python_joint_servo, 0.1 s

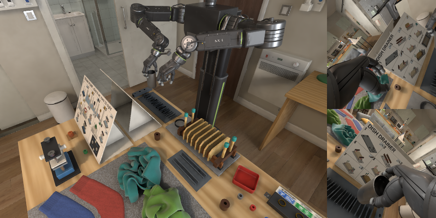R joints 97 28 -113 122 48 -76 105, 441 -43 228, 0 0 -100, 100 0 0, 51, tips 14 6 104, 20 70 105, 5 70 105, -9 36 47, -18 35 42. L joints 110 59 -114 112 78 -48 34, 509 201 313, 1 0 -100, -90 44 0, 29, tips 13 -19 104, 20 -60 105, 5 -60 105, -8 -34 55, -18 -33 50. Torso joints 817. Base. Camera 932 750 734, -45 -62 -65, -80 60 -2
right.servo_j([1.689, 0.487, -1.966, 2.121, 0.831, -1.327, 1.828])
right.gripper.move(0.051)
right.move_thumb(0.014, 0.006, 0.104)
right.move_index(0.020, 0.070, 0.105)
right.move_middle(0.005, 0.070, 0.105)
right.move_ring(-0.009, 0.036, 0.047)
right.move_little(-0.018, 0.035, 0.042)
left.servo_j([1.919, 1.021, -1.987, 1.951, 1.363, -0.837, 0.585])
left.gripper.move(0.029)
left.move_thumb(0.013, -0.019, 0.104)
left.move_index(0.020, -0.060, 0.105)
left.move_middle(0.005, -0.060, 0.105)
left.move_ring(-0.008, -0.034, 0.055)
left.move_little(-0.018, -0.033, 0.050)
torso.move(0.817)
base.move(0.000, 0.000, 0.000)

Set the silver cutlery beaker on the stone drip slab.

right.gripper.move(0.036)
right.move_thumb(0.014, 0.027, 0.102)
right.move_index(0.019, 0.059, 0.104)
right.move_middle(0.005, 0.059, 0.103)
left.servo_j([1.919, 1.021, -1.987, 1.952, 1.363, -0.836, 0.586])
left.move_ring(-0.008, -0.034, 0.054)
left.move_little(-0.018, -0.033, 0.049)
base.move(-0.002, 0.055, 0.000)
